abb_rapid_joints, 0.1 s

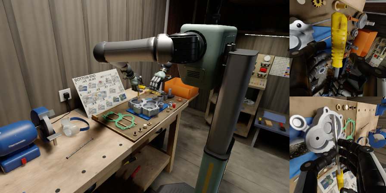R joints 94 65 -122 119 -28 17 51, 430 -139 192, 1 71 -70, -1 70 71, 1, tips 0 -11 144, 23 8 146, 0 8 146, -23 8 146. L joints 83 22 -106 89 -30 11 -104, 541 -115 189, 0 -70 -71, 12 -70 70, 49, tips 0 35 145, 23 -33 147, 0 -33 147, -23 -33 147. Torso joints 920. Base. Camera -198 833 632, 54 -74 -40, -80 -60 4
T_ROB_R: MoveAbsJ [93.5,64.8,-122.1,118.7,-28.0,16.7,51.4], vmax, fine, tool0;
T_ROB_R: g_MoveTo 1.1;
T_ROB_R: Set_thumb [0.0,-10.9,143.7];
T_ROB_R: Set_index [23.0,7.7,145.9];
T_ROB_R: Set_middle [0.0,7.9,146.0];
T_ROB_R: Set_ring [-23.0,8.0,146.2];
T_ROB_L: MoveAbsJ [83.3,21.9,-106.1,89.3,-29.7,11.4,-103.9], vmax, fine, tool0;
T_ROB_L: g_MoveTo 49.4;
T_ROB_L: Set_thumb [0.0,34.6,144.9];
T_ROB_L: Set_index [23.0,-32.7,146.7];
T_ROB_L: Set_middle [0.0,-32.5,146.8];
T_ROB_L: Set_ring [-23.0,-32.6,147.1];
Set_torso [919.7];
Set_base [0.0,0.0,0.0];

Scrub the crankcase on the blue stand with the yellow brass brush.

T_ROB_R: MoveAbsJ [93.6,64.8,-122.1,118.8,-27.9,16.6,51.4], vmax, fine, tool0;
T_ROB_R: g_MoveTo 0.3;
T_ROB_R: Set_thumb [0.0,16.9,126.8];
T_ROB_R: Set_index [23.0,-7.4,138.4];
T_ROB_R: Set_middle [0.0,-7.2,139.0];
T_ROB_R: Set_ring [-23.0,-7.7,138.6];
T_ROB_L: MoveAbsJ [84.7,24.4,-105.7,91.7,-30.7,12.0,-103.5], vmax, fine, tool0;
T_ROB_L: g_MoveTo 50.3;
T_ROB_L: Set_thumb [0.0,34.7,144.8];
T_ROB_L: Set_index [23.0,-32.9,146.7];
T_ROB_L: Set_middle [0.0,-32.7,146.8];
T_ROB_L: Set_ring [-23.0,-32.7,147.1];
Set_base [0.0,0.1,0.0];
